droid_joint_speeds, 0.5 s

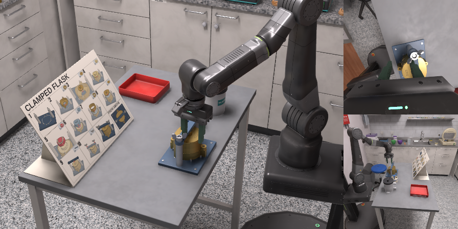R joints -45 19 91 0 70 -28, 403 249 127, 1 0 -100, 96 -29 1, 48. Torso joints 368. Camera 140 1516 1063, 21 -81 -55, -97 -25 -1

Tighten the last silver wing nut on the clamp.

[-0.05, 0.13, -0.18, 0.02, 0.05, -0.41, 0.56, 0.000]
